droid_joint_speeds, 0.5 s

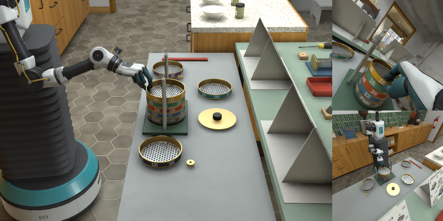R joints 13 16 99 -18 -49 37, 577 -387 137, 47 -20 -86, 77 -39 50, 1, tips 15 38 124, 24 54 125, 6 54 125, -10 43 56, -22 42 51. Torso joints 328. Base. Camera 533 -1734 878, 7 84 -54, 99 -10 -2

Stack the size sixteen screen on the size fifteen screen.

[0.00, 0.00, 0.00, 0.00, 0.00, 0.00, 0.76, -0.003, -0.041, 0.006, 0.002, 0.034, 0.004, 0.001, 0.033, 0.005, 0.001, -0.001, 0.009, -0.001, -0.002, 0.006, 0.000, 0.000, 0.000, 0.000]
